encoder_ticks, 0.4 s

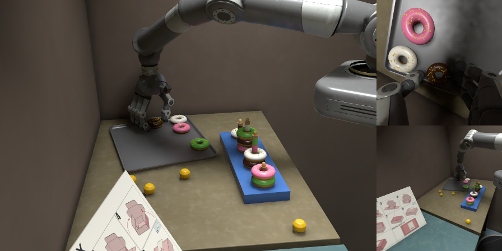R joints -30 74 -45 62 -109 -72 109, 756 100 30, 0 0 -100, 26 97 0, 70, tips 0 -47 176, 30 45 178, 0 45 178, -30 45 178. Torso joints 809. Camera -207 1144 629, 56 -72 -40, -80 -60 -3
1707,2894,1535,2757,807,1225,3293,70,0,-47,176,30,45,178,0,45,178,-30,45,178,809

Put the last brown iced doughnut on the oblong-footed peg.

1706,2896,1535,2757,808,1229,3291,65,0,-43,176,30,41,178,0,41,178,-30,41,178,809
